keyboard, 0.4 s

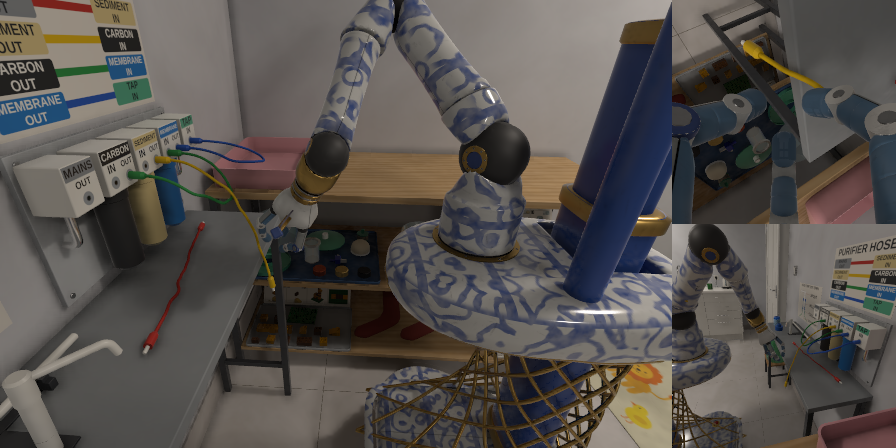R -122 378 655, -43 84 33, -55 -53 64, 28, tips 0 -22 147, 19 11 146, -19 11 146. Base. Camera 1226, 0 46 89, 100 -1 0

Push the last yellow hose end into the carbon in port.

> d15 f41 w4 i6 q7 l3 x1
